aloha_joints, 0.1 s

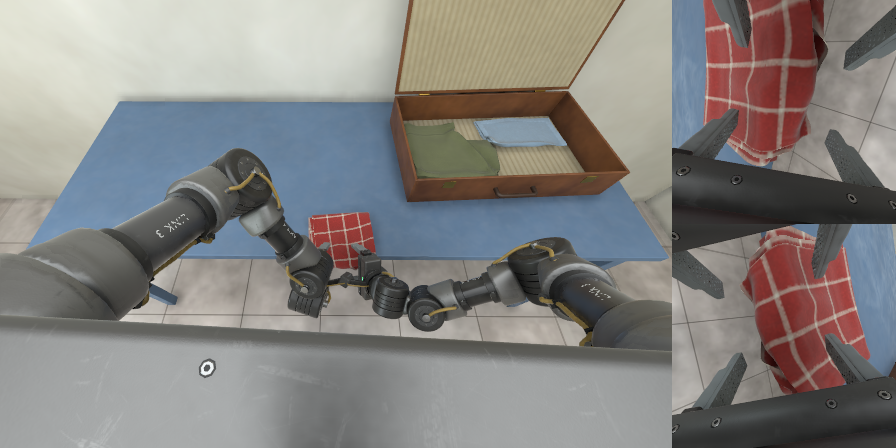R joints 43 21 -122 98 39 -56 -12, 421 -40 -3, 65 34 -68, 70 6 71, 93. L joints 65 -7 -146 96 -43 -74 104, 417 48 -9, 69 -13 -71, -72 -3 -69, 103. Torso joints 832. Base. Head 3 60. Camera 117 3 751, 50 3 -87, 5 -100 0
[1.142, -0.131, -2.546, 1.673, -0.750, -1.284, 1.817, 0.94, 0.759, 0.364, -2.133, 1.708, 0.678, -0.974, -0.211, 0.85, 0.832, 0.000, 0.000, 0.000, 0.051, 1.048]

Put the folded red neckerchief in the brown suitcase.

[1.155, -0.100, -2.566, 1.662, -0.559, -1.266, 1.640, 0.96, 0.764, 0.366, -2.111, 1.689, 0.625, -0.959, -0.176, 0.85, 0.831, 0.000, 0.000, 0.000, 0.051, 1.048]
